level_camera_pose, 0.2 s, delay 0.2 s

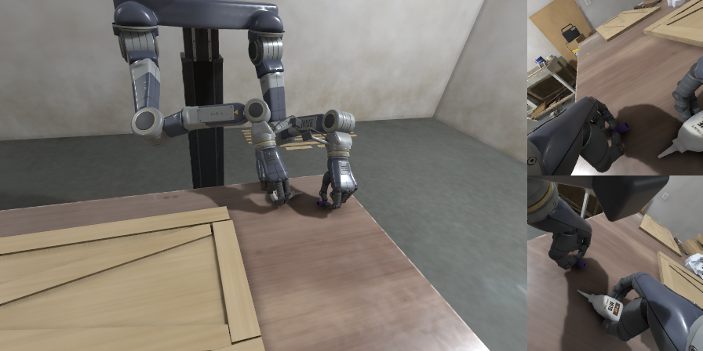R 76 474 608, 13 99 3, 28 0 -96, 38, tips 14 19 125, 24 72 125, 6 72 125, -10 43 56, -22 42 51. L 213 489 588, -17 98 -4, -28 -1 96, 0, tips 18 -34 106, 19 -55 108, 6 -45 63, -10 -43 56, -22 -42 51. Camera 490, 4 56 83, 100 -7 0
R519618402513599503528500404038t500500500i500500500m500500500r500500500l500500500 L553622397483598496472499596000t500500500i500500500m500500500r500500500l500500500

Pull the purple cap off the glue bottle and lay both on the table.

R519615402513599503528500404055t500492500i500508500m500508500r500499504l500498503 L553619397483598496472500596016t499509500i498488500m500502506r500501504l500501504
